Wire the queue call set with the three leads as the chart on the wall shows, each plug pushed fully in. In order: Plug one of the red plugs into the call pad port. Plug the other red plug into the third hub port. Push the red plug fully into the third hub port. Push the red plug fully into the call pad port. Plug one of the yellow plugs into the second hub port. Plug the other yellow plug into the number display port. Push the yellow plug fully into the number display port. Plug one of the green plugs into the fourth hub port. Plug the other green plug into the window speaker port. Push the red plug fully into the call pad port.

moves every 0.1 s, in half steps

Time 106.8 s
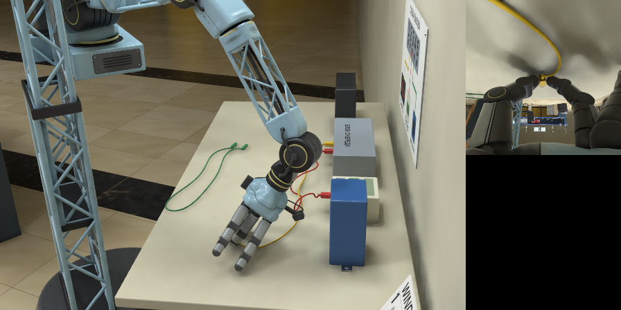C524 R494692562445583509479497402011t500481676i530625656m500515678r470624657e476545601

Rt500499500m500498500
Rt500509496i500496503m500485493r500497503
Rt500519491i500493506m500470484r500494505
Rt500521490i500493506m500469483r500493506
R500494500t500515494i500492506m500477489r500492506
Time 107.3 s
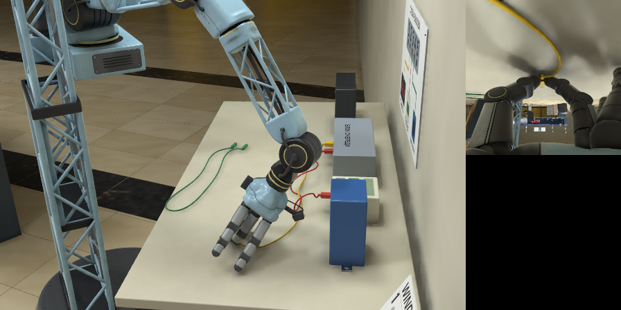C524 R494693562445583509479496402006t500483675i530619661m500512677r470619661e476545601

R500486500t500511496i500492506m500482492r500492506
R500472500i500492506r500492506
R499464502i500492505r500492505
R500456500i500492505r500492505
R500452500i500492505r500492505
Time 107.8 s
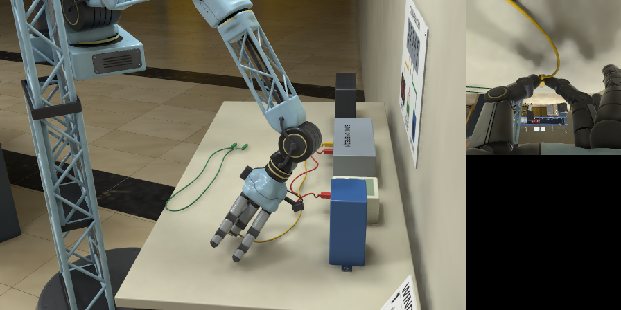C524 R494685563445583509479496402006t500482675i530607670m500512677r470607670e475539602

R501456498i500492505r500492505
R499466502i500492504r500492504e490476500
R500482500
R500494500
Ri500497501r500497501
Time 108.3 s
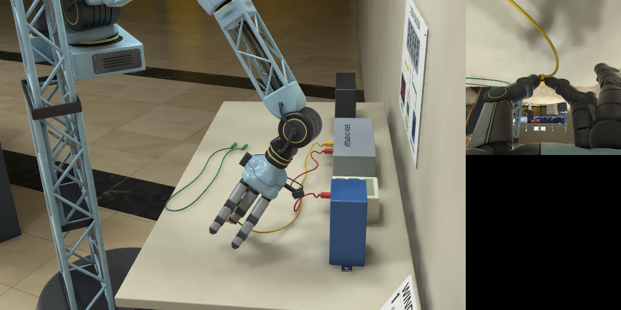C524 R494678562445583509479496402006t500482675i530597675m500512677r470597675e474533603

hold
Rr500498501
Ri500497501r500496501
Ri500484506r500484506
Ri500483506r500483506
Ri500482505r500482505
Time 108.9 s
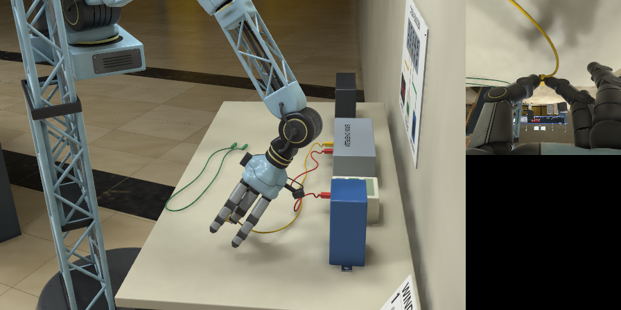C524 R494678563445583509479496402006t500482675i530583681m500512677r470583681e474533603

Ri500482504r500482504
Ri500482503r500482503
Ri500482502r500482502
Ri500482502r500482501
Ri500482501r500482501
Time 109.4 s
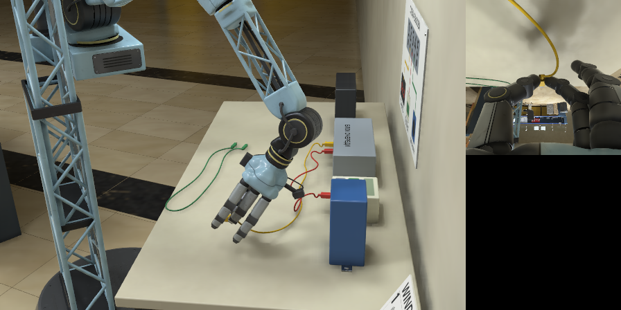C524 R494678563445583509479496402006t500482675i530556685m500512677r470555685e474533603

Ri500482500r500482500
Ri500482499r500482499
Ri500482498r500482498
Rt500504500i500494498r500494498
Rt500524489i500486497r500486497
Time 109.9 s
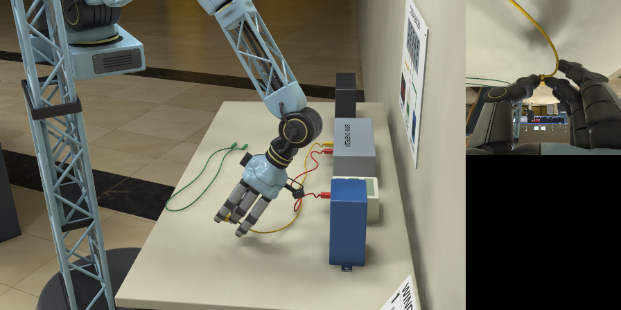C524 R494678563445583509479496402007t500482676i530530684m500512677r470530684e474533603

Ri500488497r500483496
Ri500488496r500483495
Rt500520490i500492497m500478490r500484494
Rt500518491i500494497r500484494
Rm500476489r500485493
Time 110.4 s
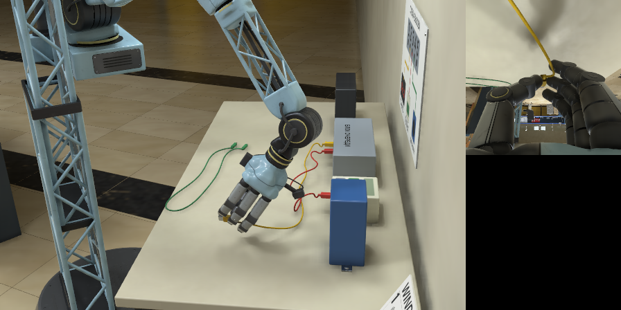C524 R494678563445583509479496402006t500487674i530517679m500516678r470507676e474533603

Rr500485492
Rr500486492
Rr500486491
hold
hold
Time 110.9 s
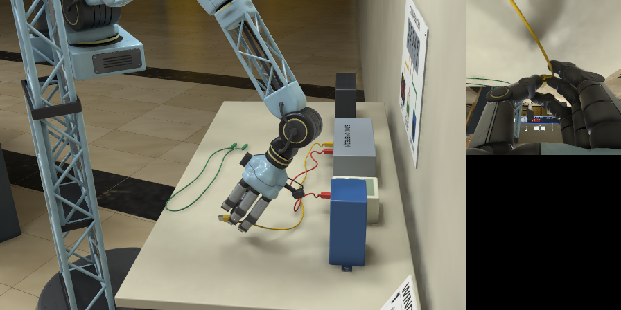C524 R494678563445583509479496402006t500487674i530516679m500516678r470485664e474533603

Rt500513495r500502498
Rt500522489r500495494
Rr500495494
Rt500522488r500494493
Rr500496494
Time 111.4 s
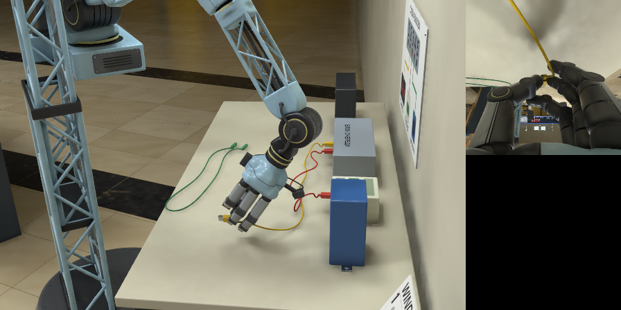C524 R494678563445583509479496402006t500488674i530516679m500517679r470480657e474533603

Rt500520489r500497495
Rm500474488r500498495
Rr500498495
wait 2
Rt500520489r500499495
Rt500521488
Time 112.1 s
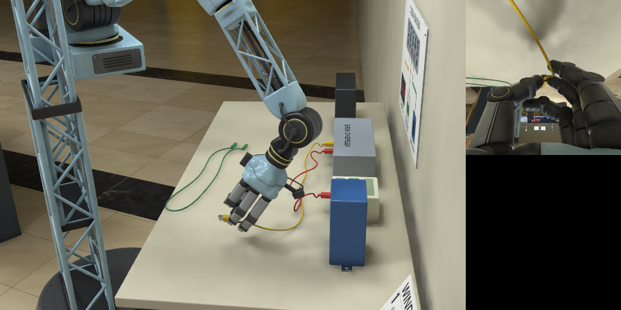C524 R494678563445583509479496402005t500489674i530516679m500517679r470475646e474533603

Rr500499495
Rr500499495
Rr500499495
Rr500499495
Rr500499495
hold
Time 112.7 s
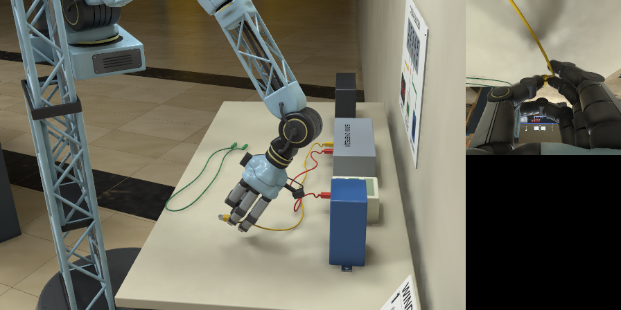C524 R494678563445583509479496402005t500489673i530516679m500518679r470473636e474533603

hold
R501494520504490498500
R505488542508478496500
R508480566511466495500
R508478580513458495500
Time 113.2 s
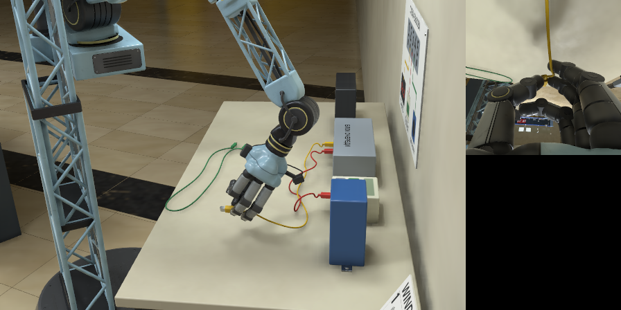C524 R496675573446584504498503400005t500489673i530516679m500518679r470473635e475526607

R512478590515454496500e502448533
R515482592518454498500e503458531
R520488591520454499500e511468534
R525492592519454501500e515476535
R528494591518454502500e520484535
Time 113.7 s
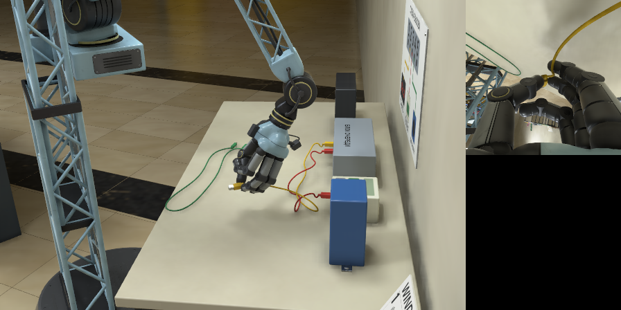C524 R501671598448585493541518411005t500489673i530515679m500518679r470473635e477515617

R528498591518454502500e522492535
R530500591518454505500e527498535
R530500591517454507500e530502537
R532500592516454508500e534506540
R531500593515454510500e534508542
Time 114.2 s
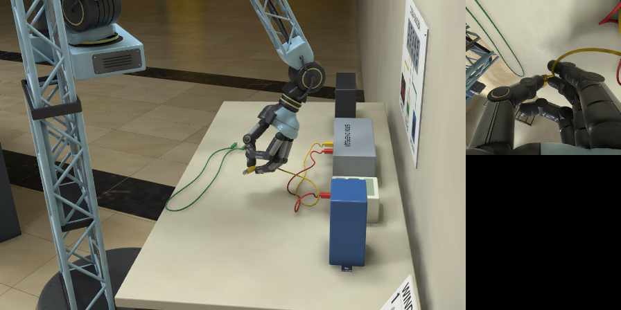C524 R509671623448584483574534441005t500489673i530515679m500518679r470473635e485515627

R531500593514454512500e537514545
R531502593514454512500
R529502592513454513500
R531500593512454515500
R533502595509454516500e542526562
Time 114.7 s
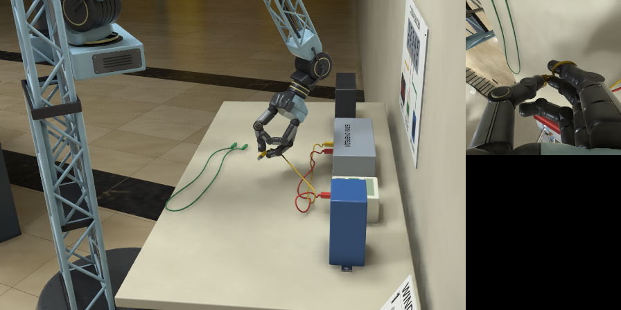C524 R518672648448580470585549482005t500489673i530516679m500518679r470473635e496519642

R531502593508452517500e542528567
R530500595505452518500e540528573
R530500598503454517500e540530580
R531502596502454518500e537530585
R530502595500452517500e535534591
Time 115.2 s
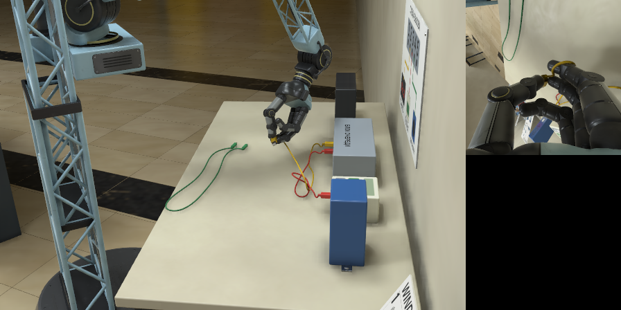C524 R527672674453573450575563521005t500489673i530515678m500518679r470473635e507527662

R530502595498452518500e530534595
R530502598496452517500e528538598
R530502598494452515500e523536602
R529502597492454516500e516536608
R529502597490454515500e510536606
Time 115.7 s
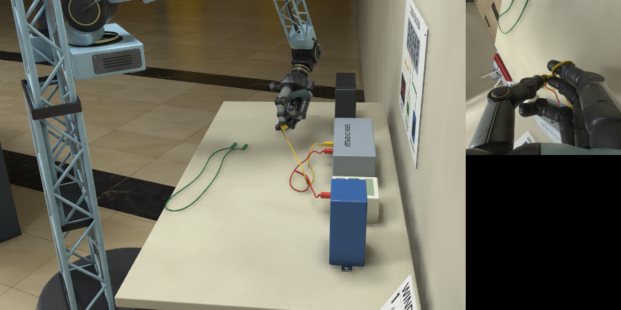C524 R536672700469563429548575546005t500489673i530515678m500518679r470473635e514537689

R529504597490452515500e504534609
R531504596487452513500e498536610
R533506597486452510500e494540609
R540508595484452509500e488540608
R546512592484452509500e483544607
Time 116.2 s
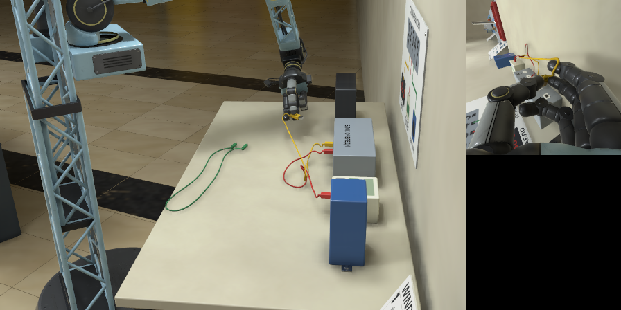C524 R546673726498551414516585550005t500489673i530515678m500518679r470473635e513548718

R554518592484452506500e479550602
R560522589483452503500e477554595
R565524583484452502500e474552589
R564524577484456502500e471548579
R552520562487464498500e475540558
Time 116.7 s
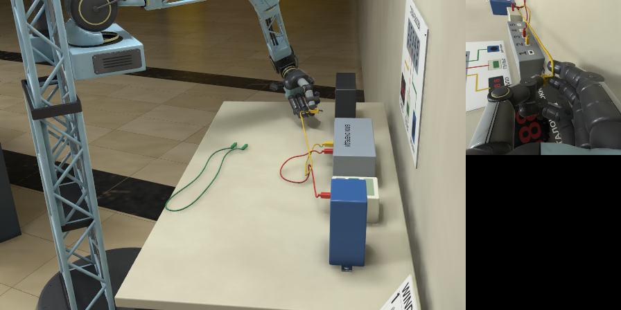C524 R563679749531538413494592538005t500490673i530515679m500518679r470473635e507562743

R539514546492472497500e484528538
R521506522497484498500
R508502506
hold
hold
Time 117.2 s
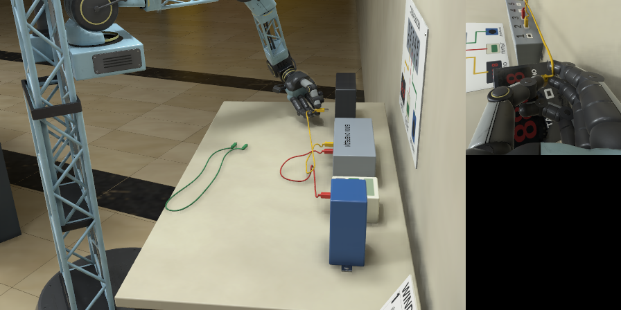C524 R567680753540535415491593535005t500490673i530515679m500518679r470473635e504566749

hold
R500498500500500500500
R503502502
R507510507
R514520512
R520526516501500498500
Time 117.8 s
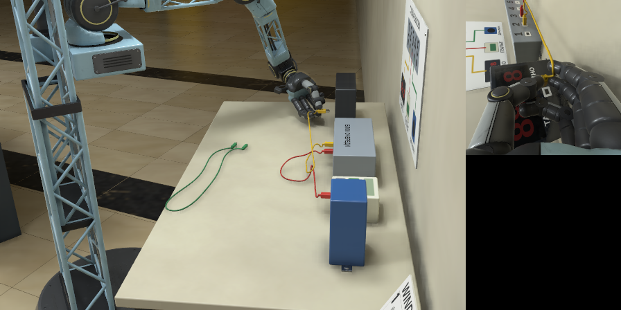C524 R569682755540535415491593535005t500490673i530515679m500518679r470473635e504570750

R523522513
R521510505
R517502500
R513498499
R508500498
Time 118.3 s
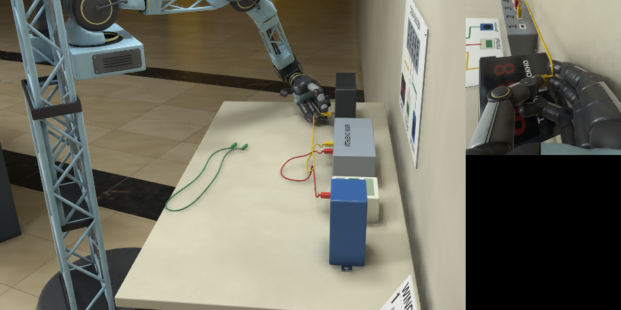C524 R574685756540535415492593535005t500490673i530515679m500518679r470473635e503575751

R506500499
R506500499
hold
hold
R505498496500498500500
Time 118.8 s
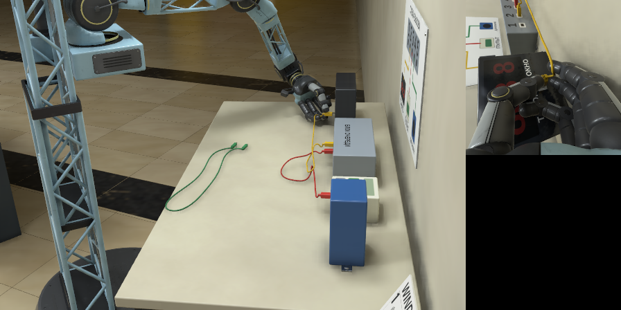C524 R575685756540535416492593535005t500490673i530515679m500518679r470473635e503575751

R509498494500496500500
R510498492
R509498494
R512498493
R514498493
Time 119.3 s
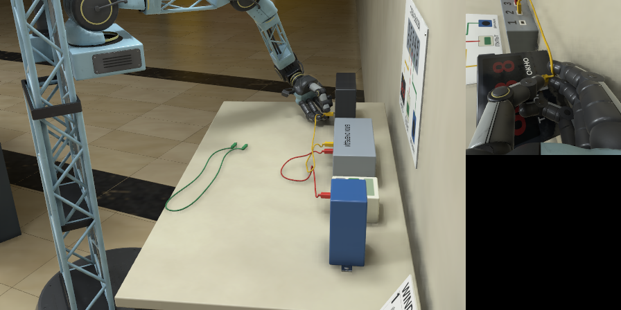C524 R576685756542535416491593535005t500491672i530515678m500519679r470473635e503574751

R516498491e505504489
R516498491
R517500490
R517500492
hold
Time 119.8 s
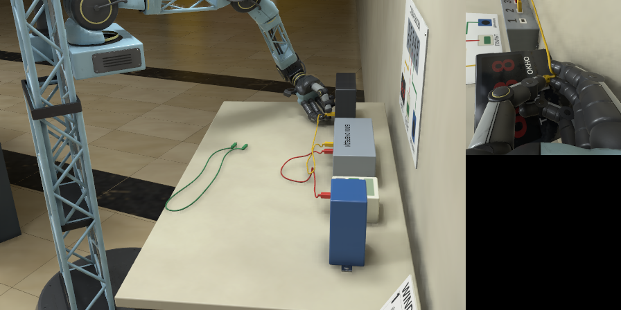C524 R578685755542535416491593535004t500493671i530515678m500521679r470473635e504575749

hold
R508500496
R506502499
R504502501
R502502501
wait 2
Rt500487500m500510500r500500495
